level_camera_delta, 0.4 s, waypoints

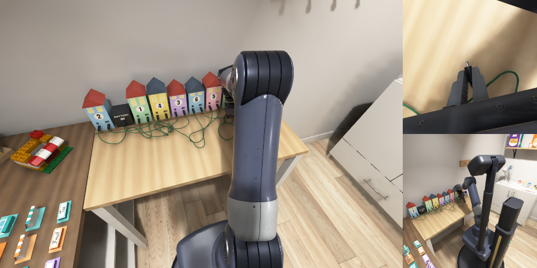R 175 541 535, 33 91 -25, -58 0 -81, 10. Base. Head -16 48. Camera 600, 0 74 67, 100 0 0

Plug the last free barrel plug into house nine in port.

R509489542501426500490 B500500500
